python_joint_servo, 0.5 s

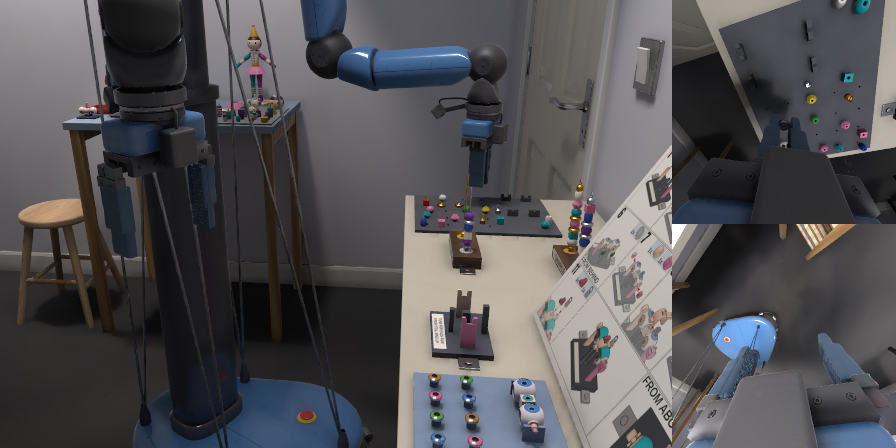R joints 34 2 113 0 -114 -34, 372 -410 168, 0 0 -100, 0 -100 0, 94. L joints 14 -1 97 0 -95 -9, 418 304 61, 1 1 -100, 9 -100 -1, 16. Torso joints 842. Base. Camera 887 -777 403, -57 74 -36, 80 61 -1
right.servo_j([0.586, 0.026, 1.967, -0.001, -1.994, -0.586])
right.gripper.move(0.094)
left.servo_j([0.250, -0.026, 1.687, -0.007, -1.653, -0.157])
left.gripper.move(0.016)
torso.move(0.842)
base.move(0.000, 0.000, 0.000)

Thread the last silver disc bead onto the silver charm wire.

left.servo_j([-0.031, 0.067, 1.772, 0.001, -1.836, 0.125])
left.gripper.move(0.000)
